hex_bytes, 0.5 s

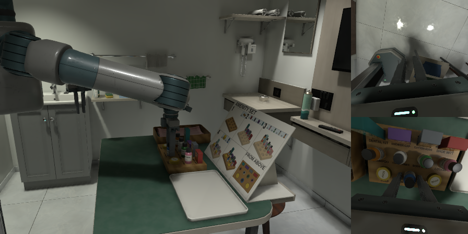R -13 481 1083, 0 100 0, 24 0 -97, 49. L -540 393 1423, 0 100 0, 79 0 62, 22. Base. Camera 525, 1 28 96, 100 -2 0

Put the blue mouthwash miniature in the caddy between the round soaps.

7B98145928008008009E8800800800800800800D4D800800800
